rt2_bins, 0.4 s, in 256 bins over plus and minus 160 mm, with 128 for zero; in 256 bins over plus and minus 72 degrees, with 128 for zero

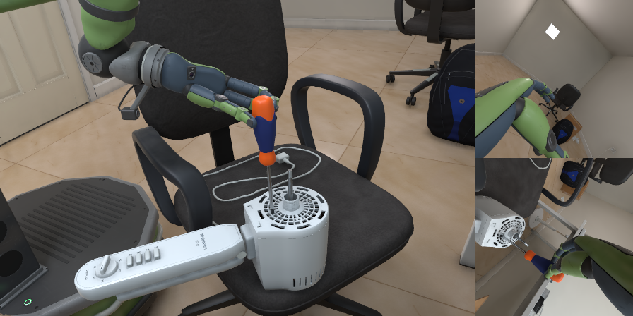R -7 -726 761, -34 -92 -17, 92 -29 -25, 21, tips 26 49 144, 23 87 145, 6 83 146. L 533 -87 1014, 38 -88 -27, -92 -36 -12, 118, tips 15 27 141, 23 -110 144, 6 -110 144. Camera -432 -980 987, 72 47 -52, 50 -86 -10

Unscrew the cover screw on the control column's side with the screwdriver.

0 123 119 128 128 129 173 242 128 128 128 128 128 128 128 128 128 128 128 128 128 128 128 0 128 128 128 128 128 128 128 128 128
